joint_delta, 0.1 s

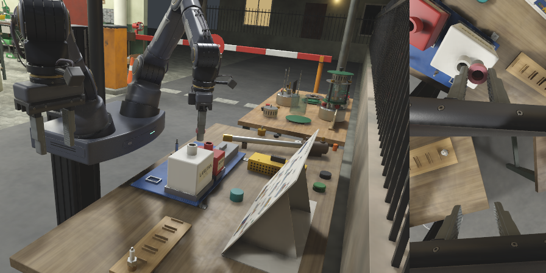R joints 38 11 -3 82 -15 73 -28, 351 -539 336, 0 0 -100, -17 -99 0, 48. L joints -37 45 1 87 -20 61 80, 437 -61 252, 1 0 -100, 50 -86 0, 28. Torso joints 581. Base. Camera 849 -965 592, -38 86 -35, 90 43 7

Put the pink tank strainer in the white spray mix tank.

R500501500499500500500500 L491461497575500471519492 B500500500
